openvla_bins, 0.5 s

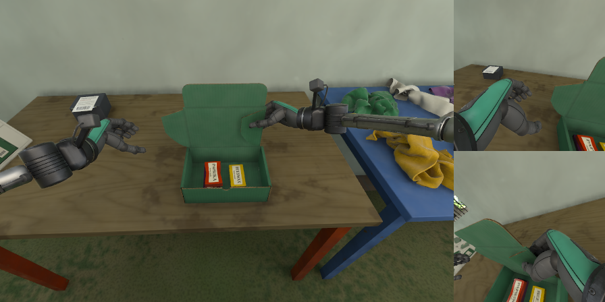R 75 -88 616, -91 37 21, -10 -67 73, 3, tips 15 31 123, 19 49 124, 2 50 124, -12 55 120, -25 51 108. L -245 -32 560, 54 16 83, 48 75 -46, 60, tips 15 -9 124, 22 -84 125, 4 -84 125, -13 -85 122, -28 -87 109. Base. Head 0 40. Camera 1335, 0 -71 -71

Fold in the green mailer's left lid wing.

128 128 128 128 128 128 0 128 128 128 128 130 129 128 128 128 128 128 128 127 128 128 111 70 187 137 150 54 160 128 128 128 128 128 128 128 128 128 128 128 128 128 128 128 128 128 128 128 128
